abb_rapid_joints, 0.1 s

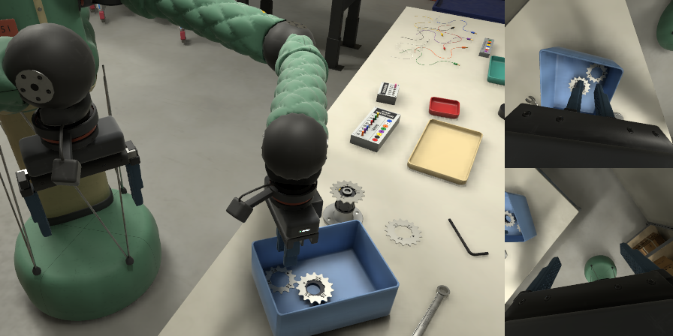R joints 100 21 -86 78 -83 99 -122, 887 -8 244, 0 0 -100, 0 -100 0, 110. L joints 81 33 -69 71 77 -102 -67, 972 249 105, 0 0 -100, -98 21 0, 21. Torso joints 585. Camera 1383 -39 690, -67 37 -64, 48 88 1
T_ROB_R: MoveAbsJ [100.2,21.5,-86.3,78.3,-82.7,98.9,-122.3], vmax, fine, tool0;
T_ROB_R: g_MoveTo 110.0;
T_ROB_L: MoveAbsJ [81.0,32.6,-69.0,71.3,76.8,-102.1,-66.5], vmax, fine, tool0;
T_ROB_L: g_MoveTo 21.5;
Set_torso [584.9];

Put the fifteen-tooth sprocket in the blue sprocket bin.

T_ROB_L: MoveAbsJ [80.7,32.6,-69.0,71.3,76.6,-101.8,-66.8], vmax, fine, tool0;
